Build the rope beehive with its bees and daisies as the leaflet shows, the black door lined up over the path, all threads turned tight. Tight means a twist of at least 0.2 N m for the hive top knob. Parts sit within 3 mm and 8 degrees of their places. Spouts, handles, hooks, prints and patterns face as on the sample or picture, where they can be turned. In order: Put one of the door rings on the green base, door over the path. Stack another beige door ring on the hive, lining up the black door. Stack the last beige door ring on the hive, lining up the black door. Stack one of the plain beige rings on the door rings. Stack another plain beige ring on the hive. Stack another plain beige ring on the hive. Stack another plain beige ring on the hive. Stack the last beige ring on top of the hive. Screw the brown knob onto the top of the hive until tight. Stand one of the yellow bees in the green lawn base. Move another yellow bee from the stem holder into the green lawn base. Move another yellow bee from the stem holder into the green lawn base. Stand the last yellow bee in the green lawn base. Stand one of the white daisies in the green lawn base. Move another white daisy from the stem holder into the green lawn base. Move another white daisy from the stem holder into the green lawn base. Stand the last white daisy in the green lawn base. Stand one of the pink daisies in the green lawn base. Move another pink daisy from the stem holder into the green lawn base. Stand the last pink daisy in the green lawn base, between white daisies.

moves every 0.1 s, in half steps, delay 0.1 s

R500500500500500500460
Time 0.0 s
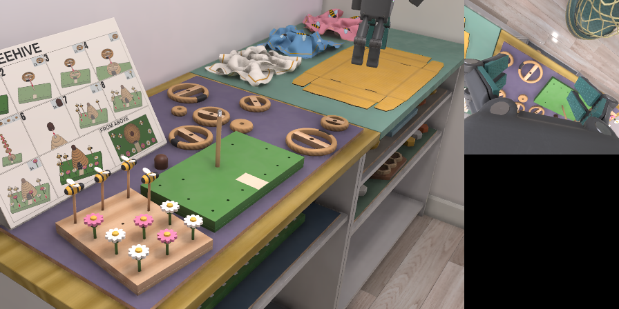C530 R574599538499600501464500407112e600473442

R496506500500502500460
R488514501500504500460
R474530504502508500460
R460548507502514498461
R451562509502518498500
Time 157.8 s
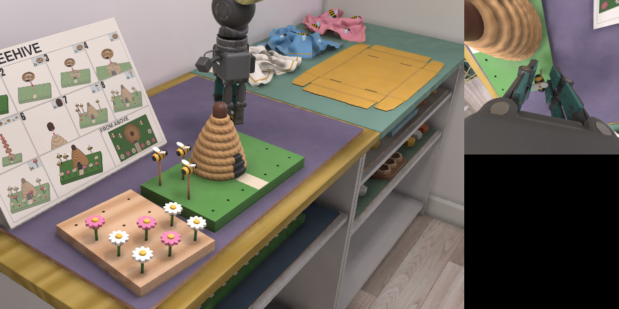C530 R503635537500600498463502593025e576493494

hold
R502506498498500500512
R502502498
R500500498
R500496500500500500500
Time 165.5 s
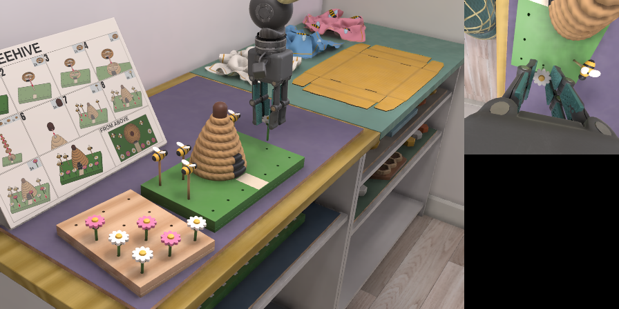C530 R525635534505600496422507562028e594487505

hold
hold
R500508498502500500500
R502516498
R500518498502500500500
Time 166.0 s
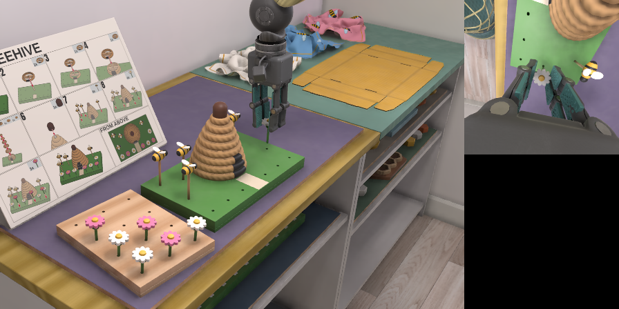C530 R525637534506600497422506562028e593487505

R500516500
R500516500
R500516500
hold
hold
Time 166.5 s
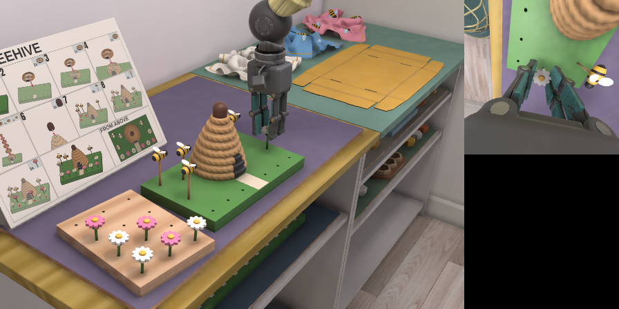C530 R525641534506600497422506562028e590489505

hold
R500508498
R500518498
R500522500
R500522500
hold
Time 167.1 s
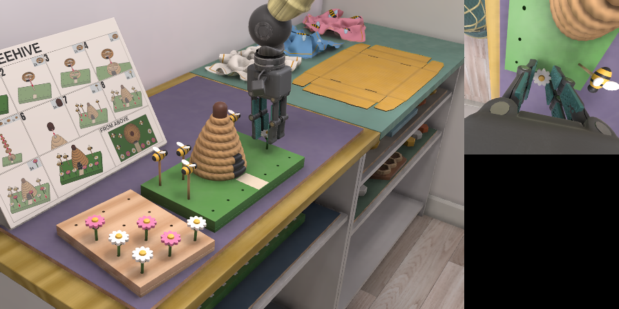C530 R525644534506600497422506562028e588491506

R500510498
hold
hold
R500506498500500500512
R500502498
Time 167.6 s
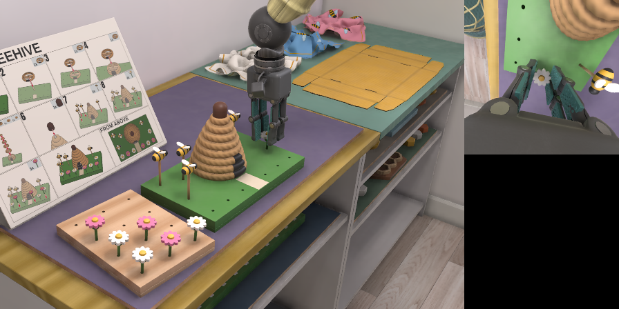C530 R525644534506600498422506562028e587490505

R500500498
R500498500e509500509
Re507500510
hold
hold
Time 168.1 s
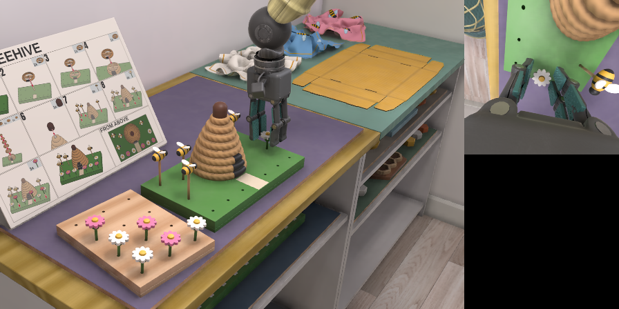C530 R525644534505600498422506562040e588491506

hold
R500484500
R500466500
R500438498
R500414494500498502500
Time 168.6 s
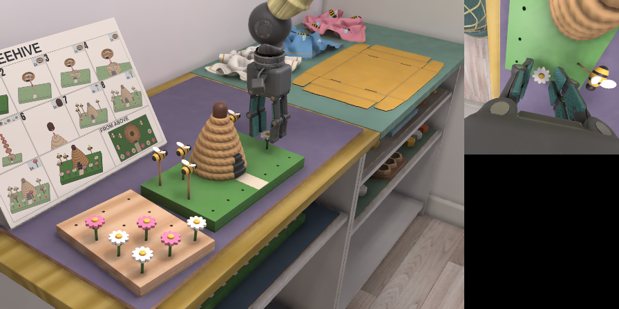C530 R525639534506600498422506562040e592487504

R495400484502496502500e558458468
R490400473502494500500
R481412453
R471428432500496500500
R466456414502494500500e502482444
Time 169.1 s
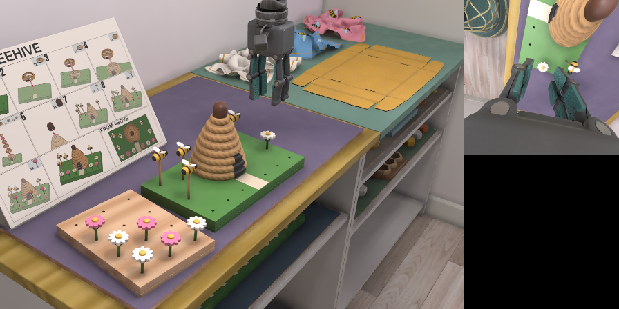C530 R522614526504600499420504559040e604477491

R461480404502494500500e484490447
R459506403500496502500
R459520403500496502500
R461528400500496500500
R459532403500496500500e455512455
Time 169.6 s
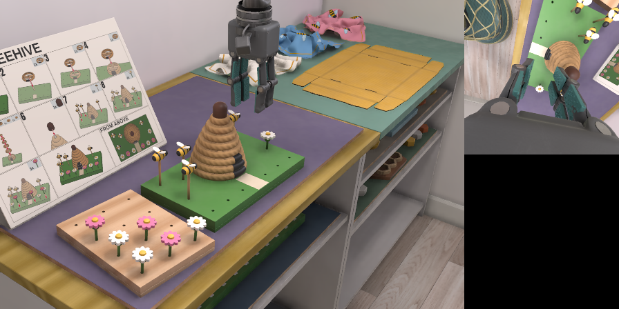C530 R511613501504600501417502556040e595476476

R459532405500496502500e457514459
R461532404e457514455
R461532402500496502500e456518449
R461534402500496502500
R461538404498496502500
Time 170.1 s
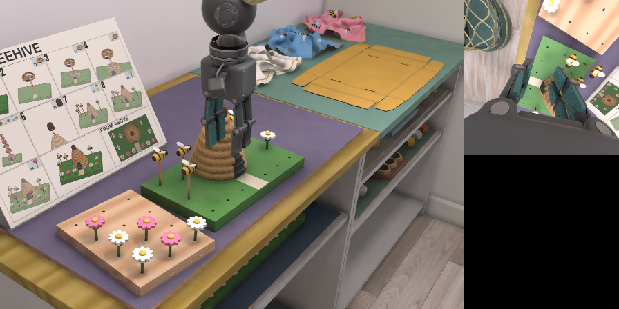C530 R500621474503600502415501553040e583481461

R462540408498496502500
R464544414500496502500
R469546426e457530459
R481542453500498502500e467524480
R491532481
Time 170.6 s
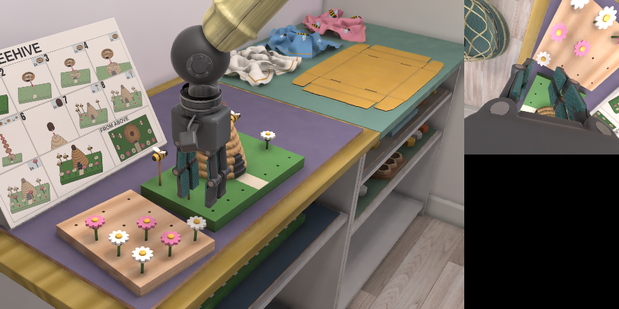C530 R490633452502600503413500550040e571489449

R498518496
hold
hold
hold
hold
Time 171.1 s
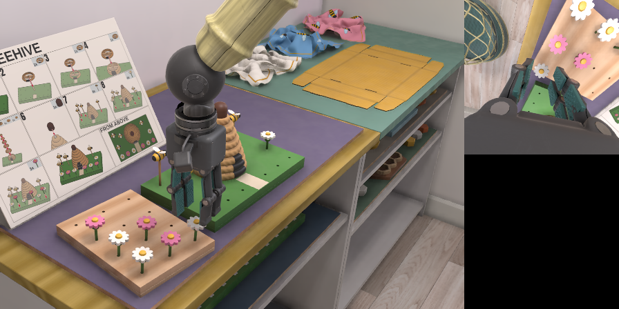C530 R489636451501600503413500550040e569490449

R500506500
R502514500
R502526500498498500500
R500530500
R500528500
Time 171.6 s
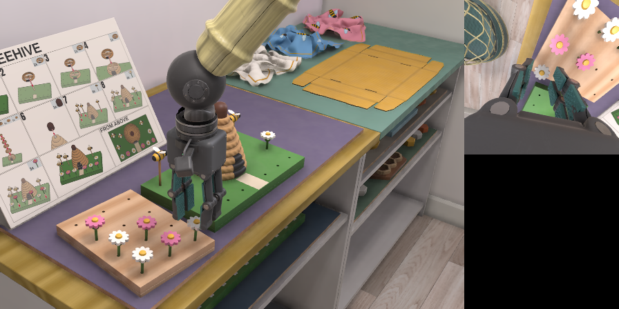C530 R489640451501600502413500549040e567492450

R500520498
hold
hold
R500500502500500500477
hold
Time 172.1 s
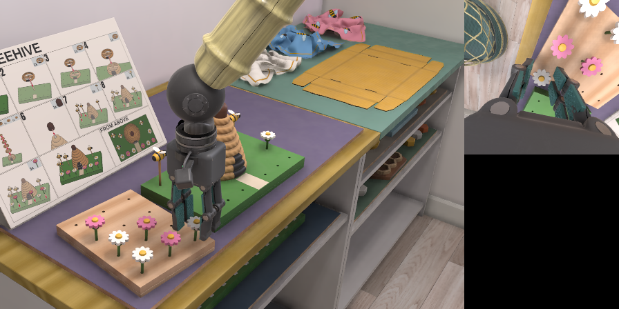C530 R489644451501600502413500549040e565493450

hold
hold
hold
hold
R500486500
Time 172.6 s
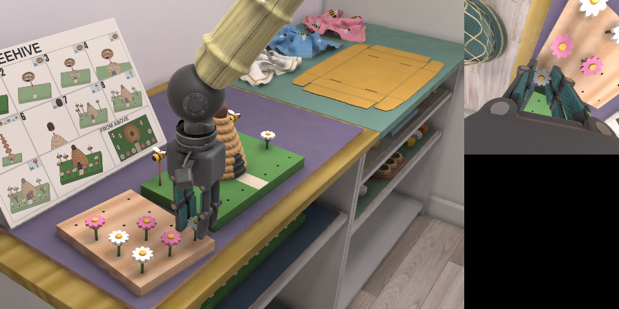C530 R489644451501600502413500549028e565493450

R502470504
R516456523500502500500
R529450548500504500500
R543460571498506498500e546466555
R552474585498506496500e541472567
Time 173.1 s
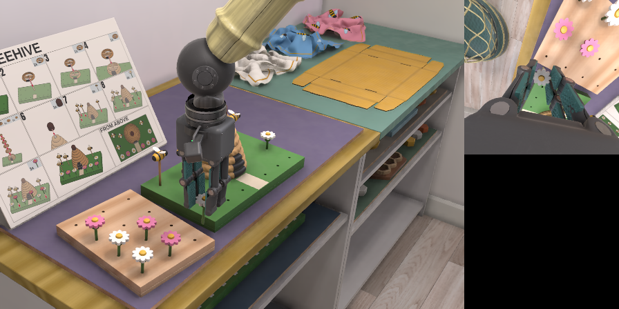C530 R497633462502600501414501552028e574486456

R555484592498506496500
R554486590498506498500
R554490590500504498500
R555492592500504496500e538488557
R555492592500506496500e538490561
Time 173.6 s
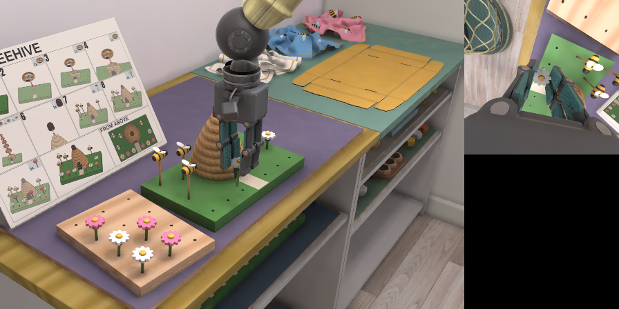C530 R510630485503600498417504555028e585481473

R555494592498506498500e538490557
R555496592498506498500e538494555
R554502590500506496500e534498554
R550510585500506496500
R545518575
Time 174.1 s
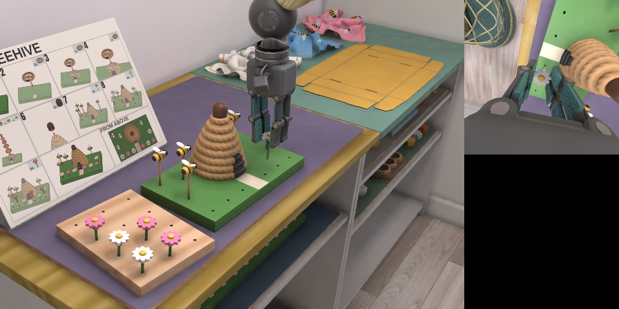C530 R526630509505600496420507560028e596480490

R529524548500502498500
R511526519
R500518502
hold
hold
